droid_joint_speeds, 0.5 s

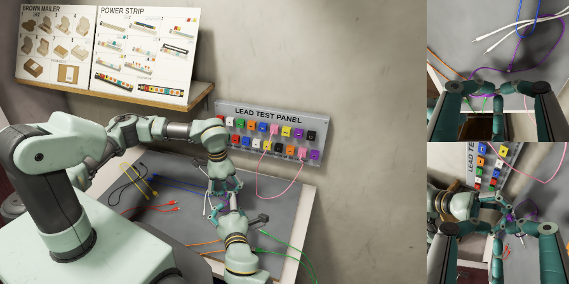R joints 35 39 -70 137 -7 -56 -91, 453 -2 146, 76 64 -7, -16 8 -98, 27, tips 0 -21 133, 19 11 132, -19 11 133. L joints 87 23 -87 95 -124 101 83, 518 46 107, 5 -13 -99, 74 67 -5, 13, tips 0 13 132, 13 -7 132, -15 -8 132. Torso joints 326. Base. Camera -73 -357 799, 66 50 -56, 57 -82 -6

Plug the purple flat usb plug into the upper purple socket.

[-0.23, -0.27, 0.18, -0.53, -0.76, 0.55, 0.22, 0.81, 0.000, 0.000, 0.000, 0.000, 0.000, 0.000, 0.000, 0.000, 0.000, 0.00, 0.00, 0.00, 0.00, 0.00, 0.00, 0.00, 0.93, 0.000, 0.000, 0.000, 0.000, 0.000, 0.000, 0.000, 0.000, 0.000, 0.000, 0.000, 0.000, 0.000]
